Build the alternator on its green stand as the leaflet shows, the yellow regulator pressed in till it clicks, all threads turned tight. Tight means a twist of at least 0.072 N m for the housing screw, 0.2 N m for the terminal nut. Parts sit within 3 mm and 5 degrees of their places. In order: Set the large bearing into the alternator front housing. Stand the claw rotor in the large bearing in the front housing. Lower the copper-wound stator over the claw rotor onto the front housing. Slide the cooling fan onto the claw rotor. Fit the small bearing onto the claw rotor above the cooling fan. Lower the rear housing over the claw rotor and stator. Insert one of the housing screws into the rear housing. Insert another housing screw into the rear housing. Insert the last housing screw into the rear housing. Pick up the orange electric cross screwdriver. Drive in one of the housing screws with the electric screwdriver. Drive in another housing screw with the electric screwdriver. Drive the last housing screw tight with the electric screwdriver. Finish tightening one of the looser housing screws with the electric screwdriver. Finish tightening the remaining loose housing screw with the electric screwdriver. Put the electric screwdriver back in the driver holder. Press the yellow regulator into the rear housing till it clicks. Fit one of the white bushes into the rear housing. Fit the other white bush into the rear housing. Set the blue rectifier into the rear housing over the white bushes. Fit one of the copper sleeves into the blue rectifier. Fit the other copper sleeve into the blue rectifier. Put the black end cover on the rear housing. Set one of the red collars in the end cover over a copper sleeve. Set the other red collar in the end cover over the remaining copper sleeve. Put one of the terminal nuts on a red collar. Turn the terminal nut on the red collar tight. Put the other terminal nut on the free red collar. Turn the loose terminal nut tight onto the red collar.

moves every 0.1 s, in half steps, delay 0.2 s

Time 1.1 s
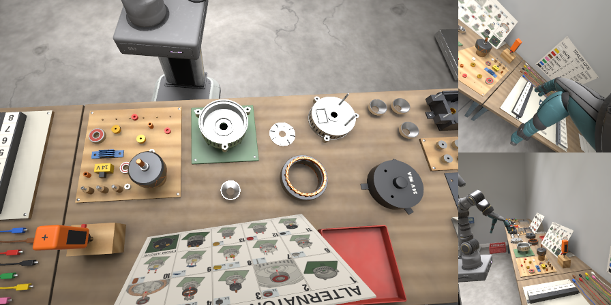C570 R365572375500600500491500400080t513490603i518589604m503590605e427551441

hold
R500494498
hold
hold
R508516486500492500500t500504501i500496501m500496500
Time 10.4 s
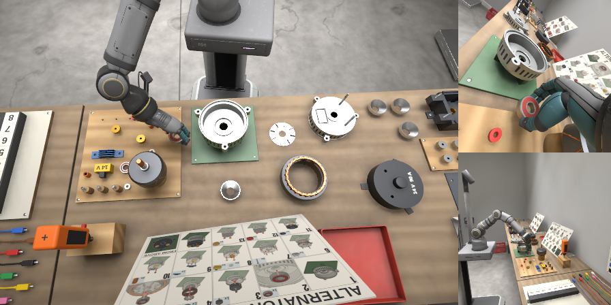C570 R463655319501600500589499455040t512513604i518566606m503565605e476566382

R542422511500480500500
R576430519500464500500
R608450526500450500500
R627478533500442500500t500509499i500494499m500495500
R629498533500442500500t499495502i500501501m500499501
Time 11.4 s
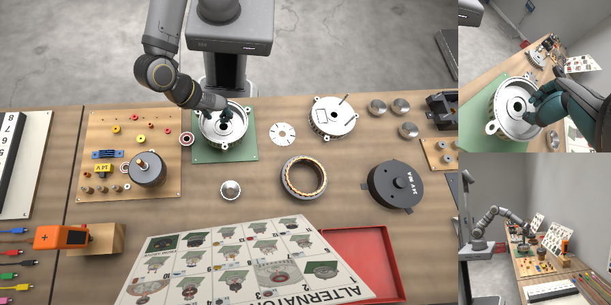C570 R491641326500600500600500498019t513524604i517554605m503556606e486557389

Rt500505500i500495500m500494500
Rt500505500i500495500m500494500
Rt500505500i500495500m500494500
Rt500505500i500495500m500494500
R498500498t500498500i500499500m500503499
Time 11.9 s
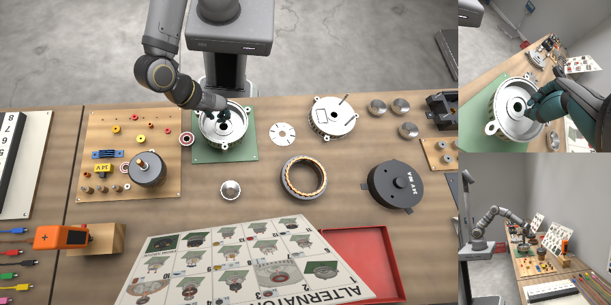C570 R491641326500600500600500498006t513530605i517548605m503549606e486557389

R481498495500510500500t500491500i500510500m500510500
R462496490500520500500t500485500i500516500m500516500
R435494485500536500500t500482500i500520500m500518500
R417492480500546500500t500481500i500520500m500519500
R413496478500550500500t500481500i500519500m500518500
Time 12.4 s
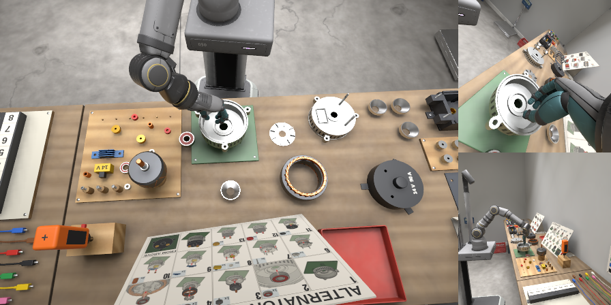C570 R489641325500600500600500493014t513526605i517552606m503553606e485557389

R417504480500546500500
R435532485500536500500
R451560488498526500500
R470580493498516500500
R483584495
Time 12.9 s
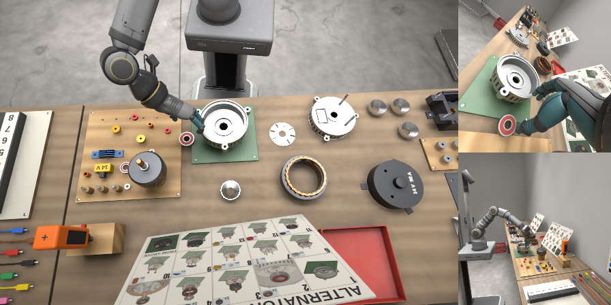C570 R473642321501600500593500462060t513503605i517576606m503576606e480559389

R493574497500504500500
R498558498
R498536500
hold
hold
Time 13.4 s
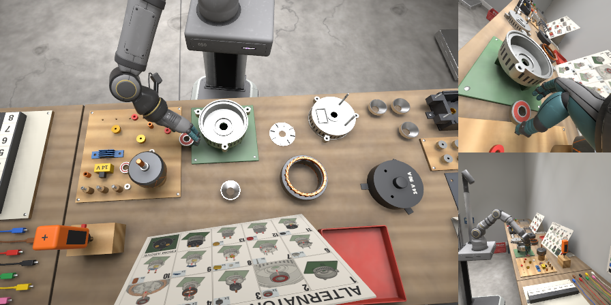C570 R469658320501600500589499455062t513502605i517577606m503576606e476565383

hold
R502512500
R502522500500500502500
R502530500
R500526500e502514487
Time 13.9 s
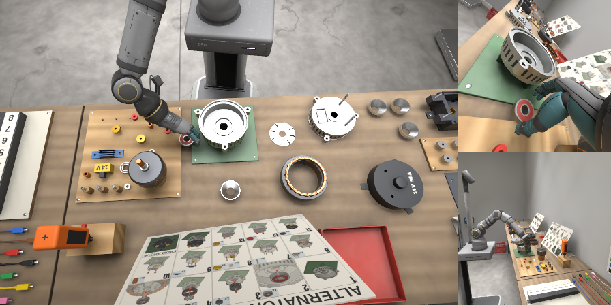C570 R469661320501600500589499455062t513502605i517577606m503576606e476566382

R500518500
hold
hold
Rt500501500i500499500m500497500
Rt500503500i500497500m500495500
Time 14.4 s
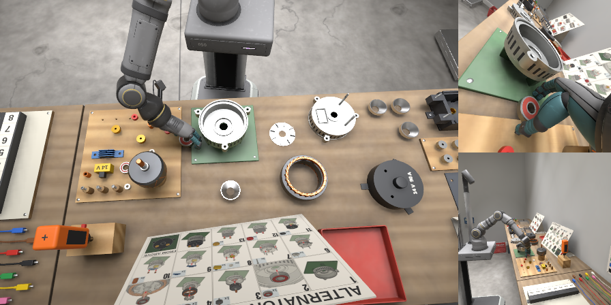C570 R469665320500600500589500455062t513502605i517577606m503576606e476568380

hold
Rt500503500i500497500m500495500
Rt500503500i500497500m500495500
Rt500503500i500497500m500495500
Rt500503500i500497500m500495500
Rt500503500i500497500m500495500
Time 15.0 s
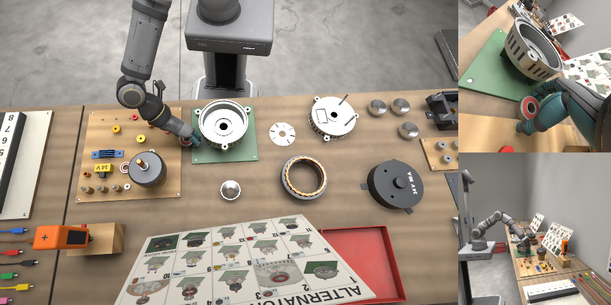C570 R469665320500600500589500455054t513505605i517573606m503570606e476568380

Rt500503500i500496500m500494500
Rt500503500m500494500
Rt500503500i500496500m500499500
Rt500499500i500495500
Ri500495500
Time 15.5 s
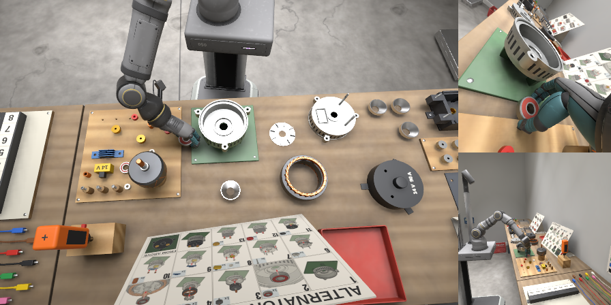C570 R469665320500600500589500455045t513508605i517568606m503563606e476568380

Ri500494500
Rt500501500i500499500m500498500
Rt500507499i500497499m500497499
Rt500513499i500494499m500495499
Rt501515498i500492498m500495498
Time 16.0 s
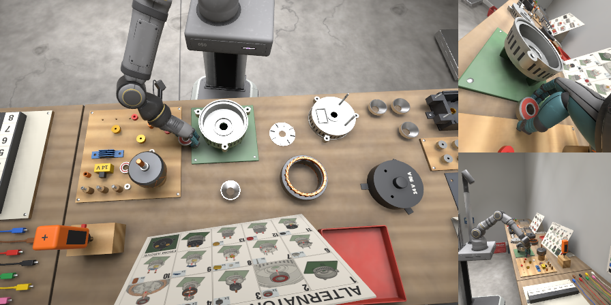C570 R469665320500600500589500455044t513507605i517563606m503563606e476568380

hold
Rt501515498i500490498m500493498
hold
hold
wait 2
R498496500
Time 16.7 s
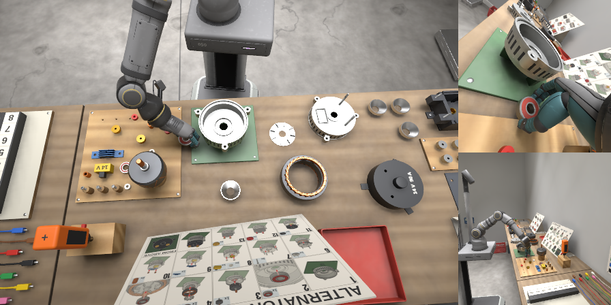C570 R469665320500600500589500455040t513509604i518563605m503562605e476568380

hold
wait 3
R500482500
R500460500
R502428502500498500500
R507404503500496500500
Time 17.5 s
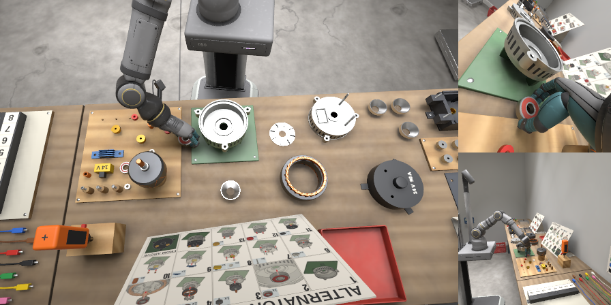C570 R469664320500600500589500455040t513509604i518563605m503562605e476568381

R517392505500490500500
R532396509500482500500
R555422513500470500500
R576452517500458500500
R599484522500446500500
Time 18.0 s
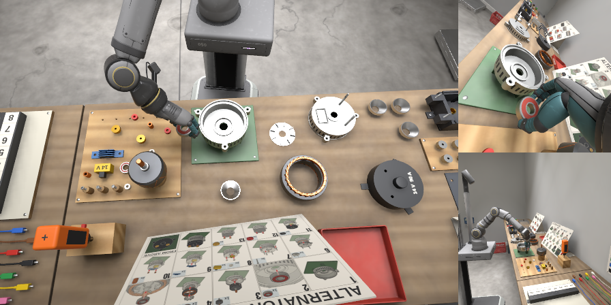C570 R471646321499600500591500460040t513509604i518563605m503562605e479560387

R608504524500440500500
R599524524500446498500
R578538519500458498500e527514479
R546546510500474500500
R521544505
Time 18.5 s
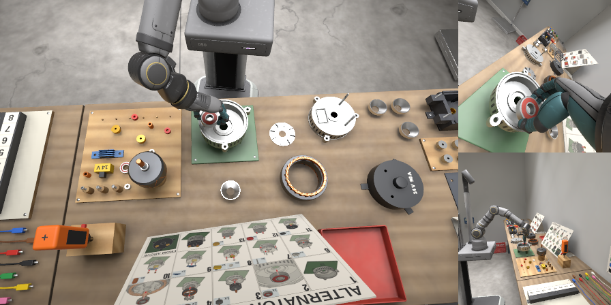C570 R490642325499600499600501495040t513509604i518563605m503562605e485557389

R504528501500496500500
hold
hold
hold
R500500500
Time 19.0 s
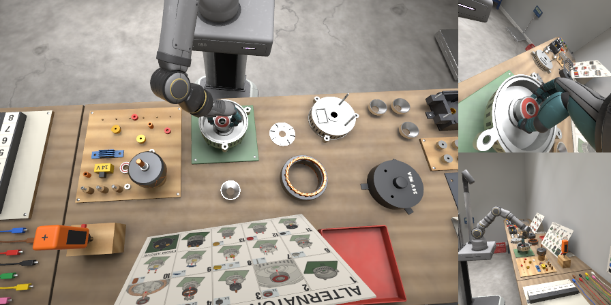C570 R496650327500600499600500506040t513509604i518563605m503562605e487560386

R500504500502500500500
R504508499
R504510499
R504512499502500500500
R502512500
R500512498
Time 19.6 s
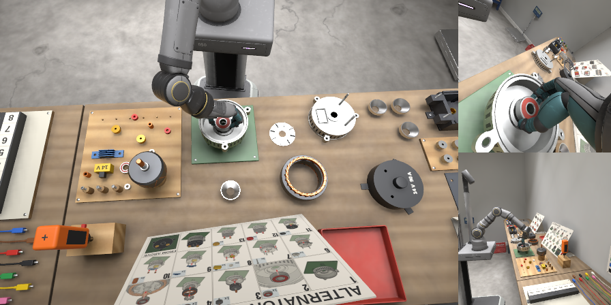C570 R497651327500600500600500506040t513509604i518563605m503562605e487561385

R500512498
R498512500
R498498500
hold
hold
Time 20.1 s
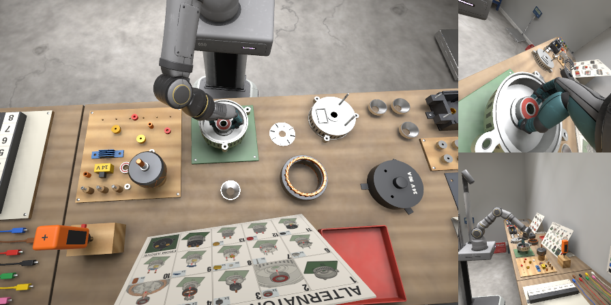C570 R497653326500600501600500506040t513509604i518562605m503561605e487562384

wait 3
Rt500510499i499494499m501496499
Rt500502500i500499500m500499500
Rt500499500i500501500m500501500
R500500500t500499500i500502500m500502500
Rt500499500i500502500m500502500
Rt500498500i500502500m500503500
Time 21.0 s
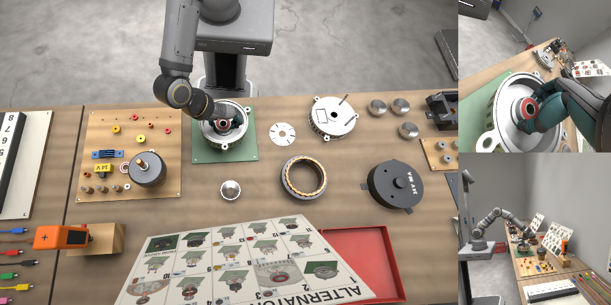C570 R497653326500600501600500506043t513507604i518564605m503562605e487562384

Rt500494500i500508500m500510500
Ri500509500m500514500
Rt500498500m500514500
Rt500501500m500506500
R498496500t500502500m500499500
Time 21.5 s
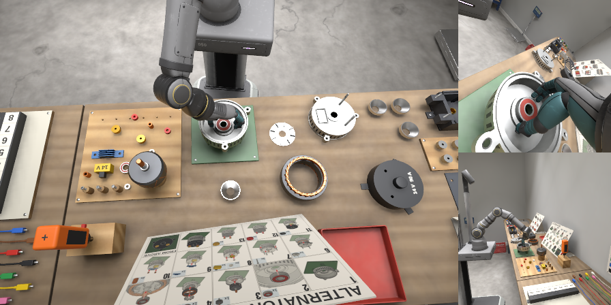C570 R497653326500600501600500506058t513502604i518572605m503573605e487562384

R500484500
R500472500
R500460500
R498460500
R498470500
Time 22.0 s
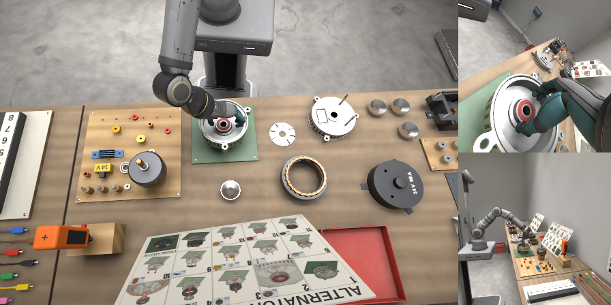C570 R497650326500600501600500506058t513504604i518574605m503575605e487561385

hold
hold
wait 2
Rt505504501i501505500m500501500
Rt524516500i503521495m501513501
Rt542538489i508537485m501535495
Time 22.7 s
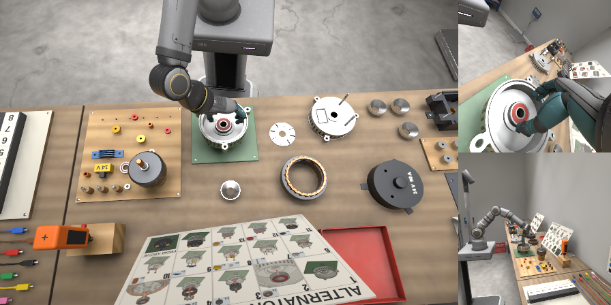C570 R497645326500600501600500506058t513504604i518574605m503575605e487559387

Rt541558473i510540477m501548484
Rt523557469i508530477m501543478
Rt506540474m501526481
Rt500516488m501511488
Rt496506497
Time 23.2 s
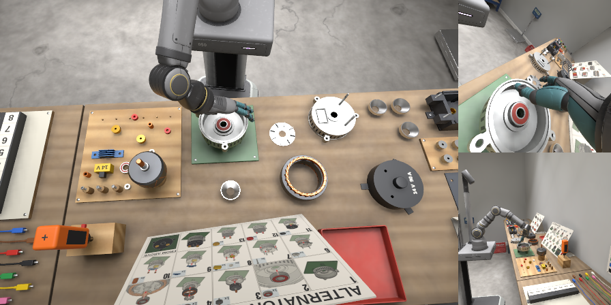C570 R497645326500600501600500506052t561554586i527616586m504620594e487559387

Rt498503499
R485496492500508498500
R466490479501520494500t499502499
R437482462500536486500
R412476448499548480500
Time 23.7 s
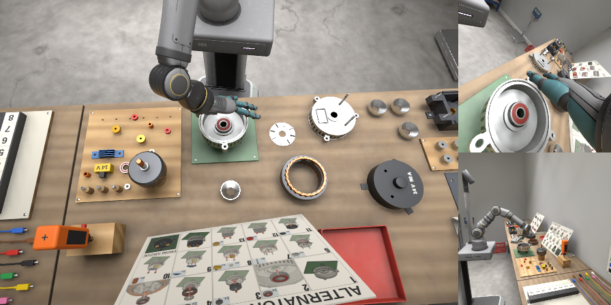C570 R497645326500600501600500506040t559573573i528622579m505629585e487559387

R392470435494560477500
R378468429492568475500
R372468425489572473500
R370470425485574474500
R374476426484572476500
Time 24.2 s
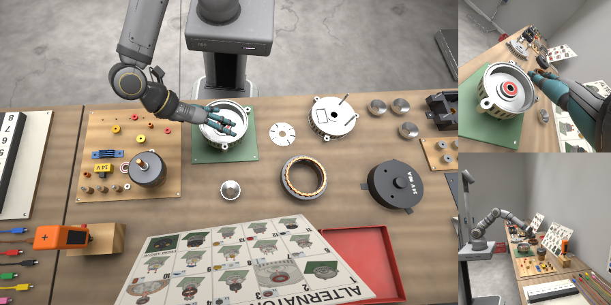C570 R480640315513599497595486471039t558574573i528622579m505629585e478563385

R380482429482570479500
R392494437481562483500e465526496
R408506447484554487500
R435522462486540492500
R461534476491524495500
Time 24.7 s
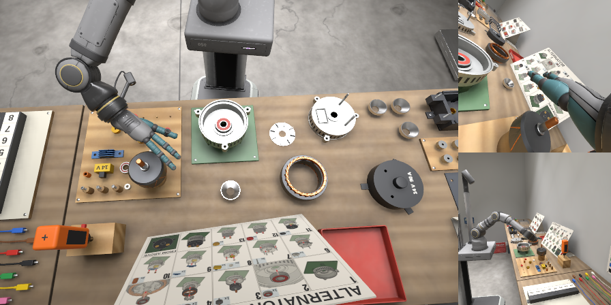C570 R455636300524594477565467432039t558574573i528622579m505629585e467569384

R484530489
R495520497498504500500
hold
hold
hold
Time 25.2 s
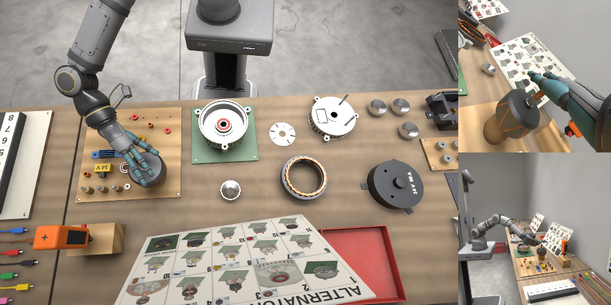C570 R446641294522592467551460424039t558574573i528622579m505629585e463573382

R502510498500500498500
R502520498
R502528498
R500530500
R500532500
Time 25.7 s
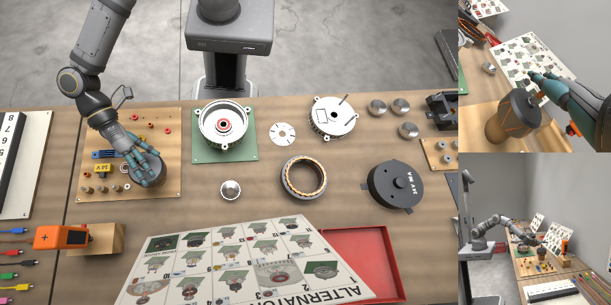C570 R446642294522591466550460424039t558574573i528622579m505629585e463574382

R500532500
R500532500
R498538500m500503496
R498544500
R498550500
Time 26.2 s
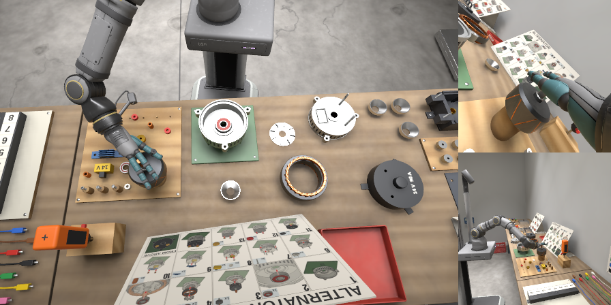C570 R446647294523591465550459424040t558574573i529623577m504630584e462577381

R498550500i497498504m503499500
Ri496497506
Rm506498502
Rt500499501i494497505m507499501
Ri493498504
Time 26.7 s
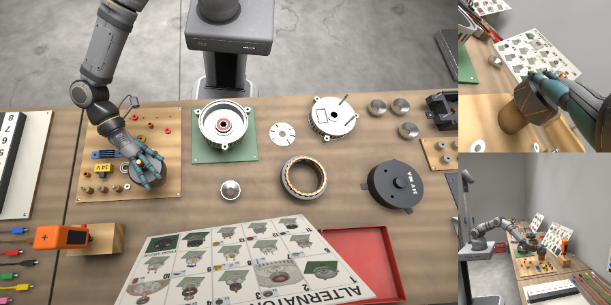C570 R446652294523591465550458424041t558574573i534624576m500633580e460579380

Ri492498504m508500499
Ri498501499m503502498
Rt499501499i496501500
Rt497505496i495500501m503500500
Rt494509493i490499503m503498502
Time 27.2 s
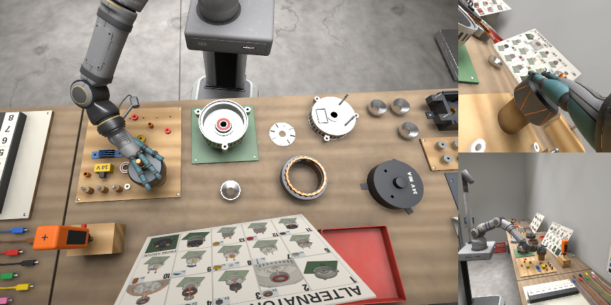C570 R446652294523590464550457425039t558575572i534621579m500631584e460579380

Rt492510492i490498504m503499502
Rt492507495m503499502
Rt493504498
Ri491499502m506499501
Rt498501500i490499502m507500501
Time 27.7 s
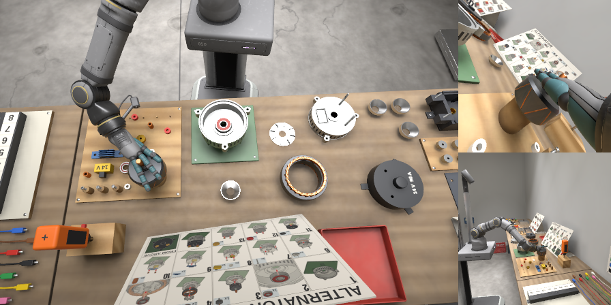C570 R446652294523591464550458425028t551585564i532621579m498630584e460579380

Ri489500502m509500500
R501508496i489499503m509499501
R501506496t500501499i488498503m510499501
R501502494i487497505m511498501
R501498494i486497504
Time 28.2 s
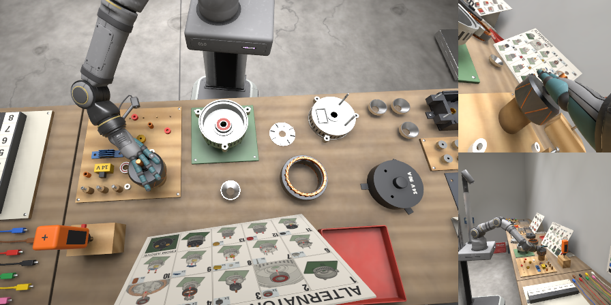C570 R446653294523591464550458424026t546587564i530622578m498629585e460579380

R501492494i486497504m512499500
R501486496t501500500i485497504m512500500
R501480496i485497503m513501499
R502476498i484498502
R500472498i483499501m515503497
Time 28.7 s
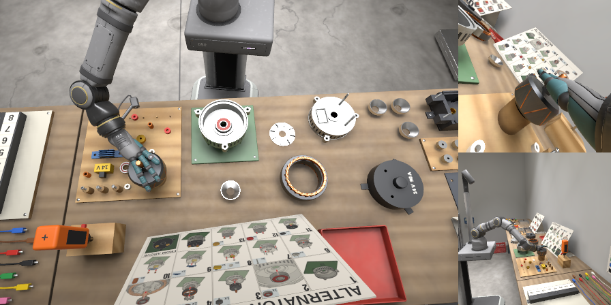C570 R446652294523591466550459424022t547587563i529620582m498625588e461579380

R500468498t499500500i483500500
R500464498i482499500m517503496
R501464496i482502496m518504495
R501466496i482502496m516504494
R501468496i481503495m517505494
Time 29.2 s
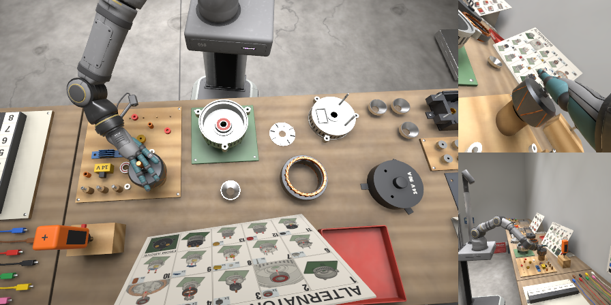C570 R446650294522592467550460423021t547587563i527616587m499626589e461577381

R501470496i480503494m518503495
R503472493i479502495m518504494
Ri479503494m519503494
Ri478503494
Ri478503494m520503494
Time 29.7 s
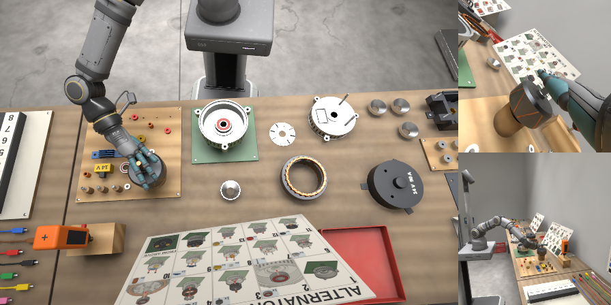C570 R446648294522592467550460423023t546587563i526616585m499629585e462576381

Ri477503493m520502495
Ri477503493m521501496
Ri476503492m522501496
Rm522500496
Ri475502493
Rm523500496
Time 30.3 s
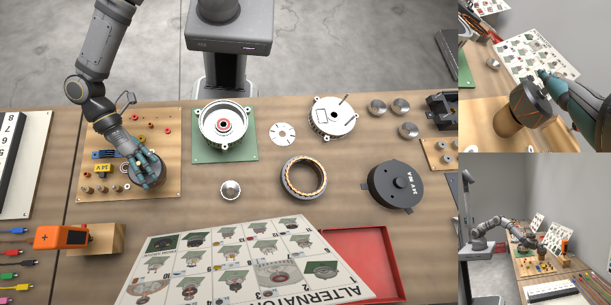C570 R446648294522592467550460423025t546587563i526620582m499630584e462576381

Ri474501494m523500496
Rm524500496
R503476495i473500495m524499497
R503470495m525499497
R503464495m525499497
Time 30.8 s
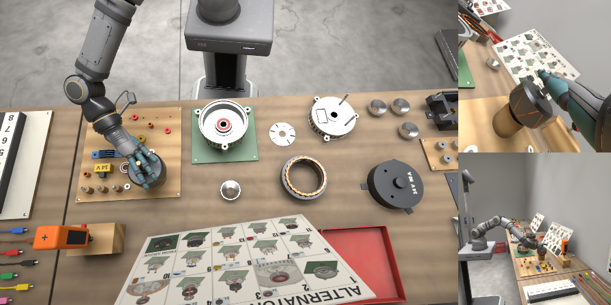C570 R446648294522592467550460423025t546587563i527621580m500628586e462576381

R503458495i473499496m526499497
R503452495i473499496
R501450496i473499496m527500495
R500472500i496499501m504500499
R498476500i503499502m497500500
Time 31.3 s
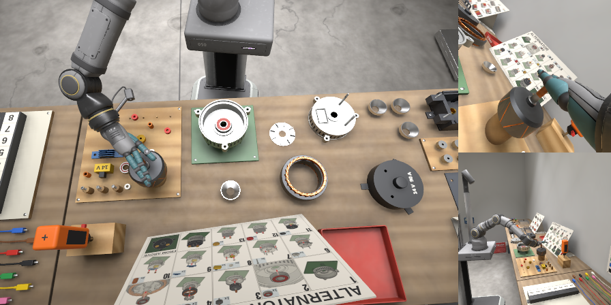C570 R446643294522591466550459424026t546587563i516623578m510629585e463574382

R500476500i505499502m495500501
R500474500i505498503m494500501
R502472502500498500500i504498502
R510468509500494500500
R523464516500490500500
